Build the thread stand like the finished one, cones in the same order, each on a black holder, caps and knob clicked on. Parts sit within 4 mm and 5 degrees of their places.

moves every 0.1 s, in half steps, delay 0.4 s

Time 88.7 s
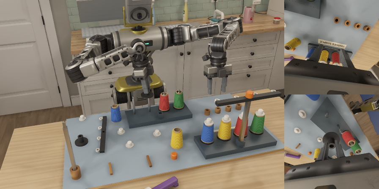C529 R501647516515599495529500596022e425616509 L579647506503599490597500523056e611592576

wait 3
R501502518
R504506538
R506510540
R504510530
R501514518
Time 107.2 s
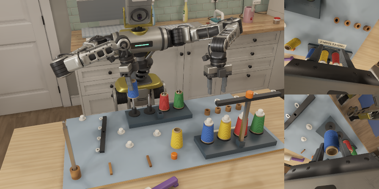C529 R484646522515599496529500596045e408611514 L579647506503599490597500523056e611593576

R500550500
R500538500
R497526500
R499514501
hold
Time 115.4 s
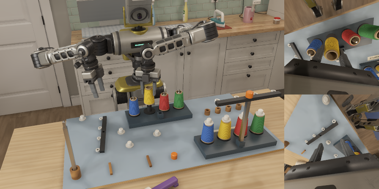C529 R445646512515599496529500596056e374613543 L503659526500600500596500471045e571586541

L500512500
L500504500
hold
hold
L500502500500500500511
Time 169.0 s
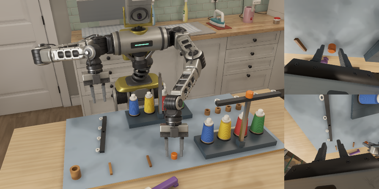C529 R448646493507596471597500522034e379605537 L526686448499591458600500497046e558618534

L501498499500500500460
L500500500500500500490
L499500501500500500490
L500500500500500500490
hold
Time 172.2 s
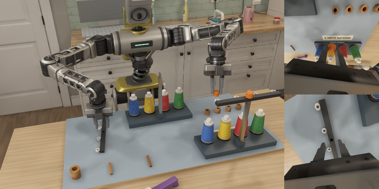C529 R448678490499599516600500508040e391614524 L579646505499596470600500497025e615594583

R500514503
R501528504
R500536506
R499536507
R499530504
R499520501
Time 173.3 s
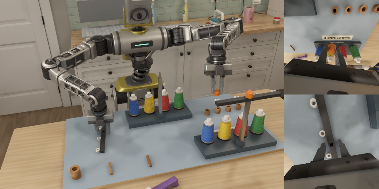C529 R448687492499599516600500508040e392618524 L579646505499596470600500496025e615594584

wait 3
R501498501
R501490504
R504478513500504500500
R514464534500516500500
R525452557500526500500
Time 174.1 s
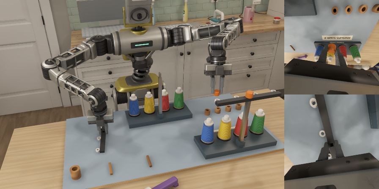C529 R448687492499599516600500508019e391618524 L579646505499596470600500496025e615594584

R530444572500532500500
R532438578500536500500
R534436579500538500500e489474508
R535438578503536500500e494470506
R537438571503536500500e504476496
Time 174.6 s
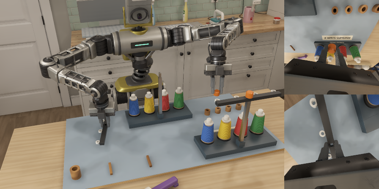C529 R451680499501599516600500497019e389616526 L579646505499596470600500496025e615594584

R541438561503538500500e516478487
R547438550501538499500e526472480
R552436538500536500500e535462473
R557436526500536500500
R559438514501538499500
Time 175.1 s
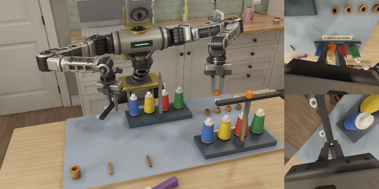C529 R460663520506599514593500463019e387609528 L579646505499596470600500496025e615594584

R564438502501538499500
R569438490500538500500
R575438479500536500500
R578436470501536499500
R579436466501538499500
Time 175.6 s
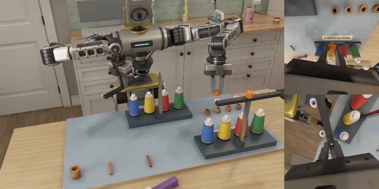C529 R475645529511599511574500433019e397599521 L579646505499596470600500497025e615594584

R578438465499536499500
R574444466497534500500
R565450469499530499500
R548462477499522499500
R528476486500514500500
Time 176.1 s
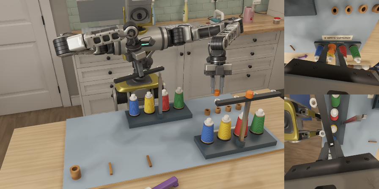C529 R495628524514599508546501411019e417587515 L579646505499596470600500497025e615594584

R513490493
hold
hold
hold
hold
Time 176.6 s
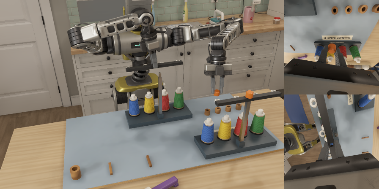C529 R511616517515599504523500403019e432579516 L579646505499596470600500496025e615594584

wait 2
R511504492
R523508483499500499500
R523518483 L500500500
R517524489
R508524494e503504497
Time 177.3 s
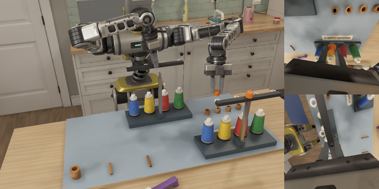C529 R511616516515599504522500403019e433579516 L579646505499596470600500496025e615594584

R501524499
R499524501
R500524500
R500520500
R500518500
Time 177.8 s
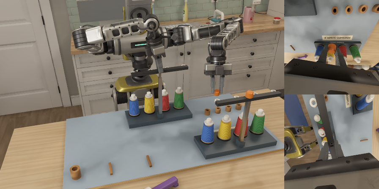C529 R516621513516599503522500403019e437581515 L579646505499596470600500496025e615594584

R500510500
hold
hold
R500504500500502500517
hold
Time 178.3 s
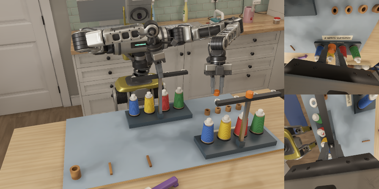C529 R516627513516599503522499403019e436583513 L579646505499596470600500496025e615594584

hold
hold
R500498500
hold
hold
hold
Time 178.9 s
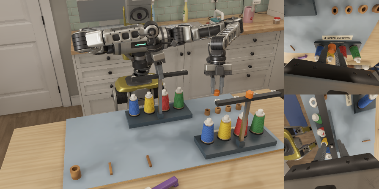C529 R516627513516599503521499402036e436583513 L579646505499596470600500496025e615594584

R496480499 L490484501
R484464496 L475464503499500499500
R453464487 L452448506497500500500
R421476480500500503500 L434440510496500501500
R402490476 L422438510494500500500e476456479
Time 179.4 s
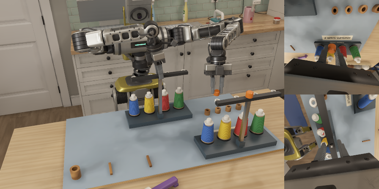C529 R516627513516599503522500402036e436583513 L579646505499596471600500497025e615594584

R395504474500498503500 L419440510496500499500
R394510473 L415446511496500499500
R395510471499500504500e417518527 L412452511496500501500
R394510473e422518532 L409458511494500503500
R395512474501500504500e425524535 L407464511493500501500
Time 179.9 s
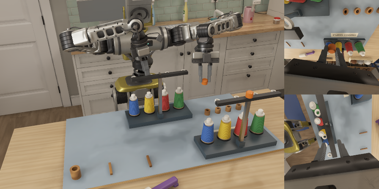C529 R498620508515599503522499402036e422583515 L563631507499594467600499497025e611587580

R395516474501500504500 L404470514494500500500
R397520473 L405474513494500500500e439456467
R408540476499500504500 L412480511494500500500e441460472
R425562481 L422486510496502501500e445468476
R456578487 L443492506496502501500e460480483
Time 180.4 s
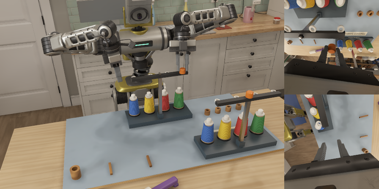C529 R468623501512599503522500402036e399589523 L537619510499592462600499497025e600575570

R483582494 L467496504
R497564500 L486498503
R500538500
R500516500
hold
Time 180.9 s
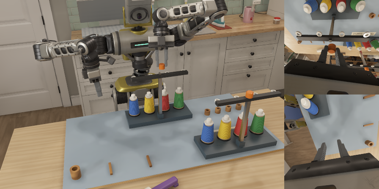C529 R449639495510599502522500403036e384599532 L517614512499591458600499496025e585565563

hold
R500500500
hold
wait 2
L499514499
L499530499
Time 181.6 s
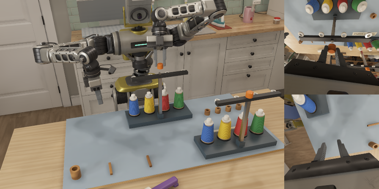C529 R449646496510599502522500402036e383602533 L516614512499591458600499496025e584565562

L499532499
L499526499
L500520500
L501516501
L503510500
hold
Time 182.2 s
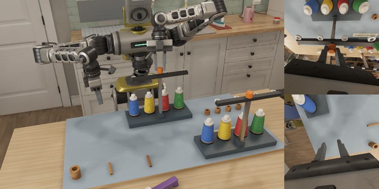C529 R449646495510599502522500402036e383602533 L516620512499591458600499496025e584566561

hold
L500510500
hold
L500518500
L500526500
L501534501503500500500
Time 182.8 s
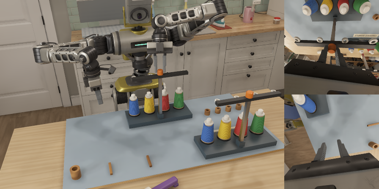C529 R449646496510599502522500402036e383602533 L516622512499590457600500496025e584567560

L503538500
L504540499
L503538500
L504526501
L504512501
L504502499
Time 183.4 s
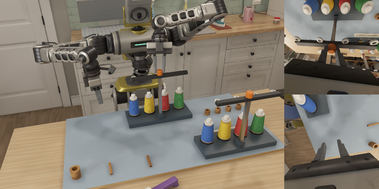C529 R449646496510599502522500402036e383602533 L515622512498589454600501497025e585568560

L503494500e494490503
L500492503e493488504
L499492501
hold
hold
